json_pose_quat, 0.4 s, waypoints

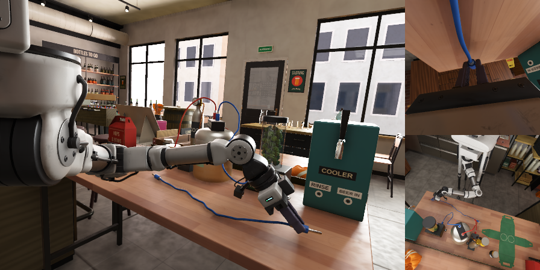R 727 -174 54, 34 -58 -74, 90 42 9, 15. Camera 202 -344 327, 71 69 -15, 70 -71 6
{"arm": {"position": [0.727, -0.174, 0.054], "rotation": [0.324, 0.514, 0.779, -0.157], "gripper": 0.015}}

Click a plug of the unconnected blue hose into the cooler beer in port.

{"arm": {"position": [0.716, -0.247, 0.064], "rotation": [0.344, 0.406, 0.845, -0.055], "gripper": 0.000}}
